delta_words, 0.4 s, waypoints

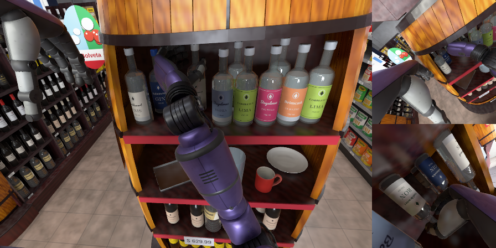R 9 199 753, 53 -24 81, -84 -1 54, 50, tips 26 44 218, 37 120 220, 7 120 219, -22 121 213, -48 125 191. L -323 165 447, -1 100 0, -10 0 -100, 168, tips 26 19 216, 37 -182 218, 7 -183 219, -22 -184 213, -49 -181 180. Camera 779, -4 54 84, 100 8 0

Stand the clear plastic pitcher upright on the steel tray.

R right 6 down 1 away 12 cw 2 tipright 1 close 19t501515498i500491498m500494499r500497500l500497500 L right 0
